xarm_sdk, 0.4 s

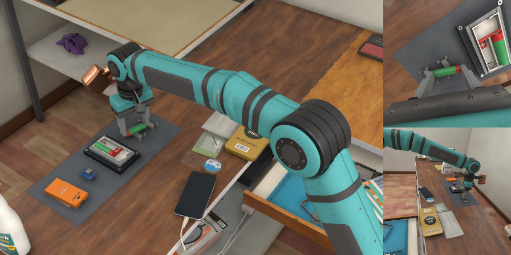R 895 352 791, 0 0 -100, -24 97 0, 64. Camera -148 598 1772, 68 -27 -68, -38 -92 -1
arm.set_servo_cartesian([895.3, 352.2, 790.6, -180.0, 0.1, -166.0])
arm.set_gripper_position(493)

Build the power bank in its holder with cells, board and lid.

arm.set_servo_cartesian([893.4, 356.4, 810.8, -179.9, 0.0, -163.0])
arm.set_gripper_position(385)
